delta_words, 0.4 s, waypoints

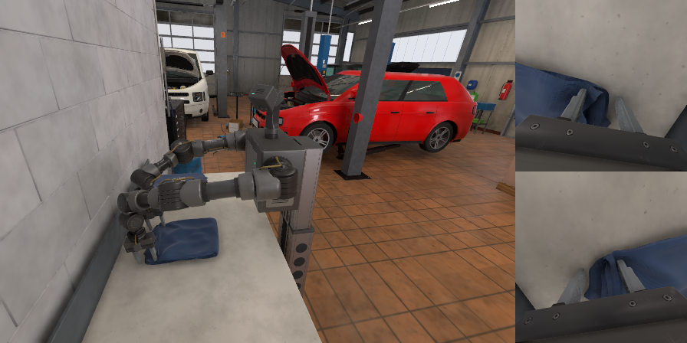R -488 787 1026, 16 99 3, 97 -16 20, 57. L -442 787 795, 15 99 3, -97 16 -20, 52. Base. Camera 805, 2 40 91, 100 -4 0

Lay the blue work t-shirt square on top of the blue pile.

R right 2 down 1 away 1 ccw 1 close 6 L right 2 down 1 away 1 tipaway 0 close 6 B500500500
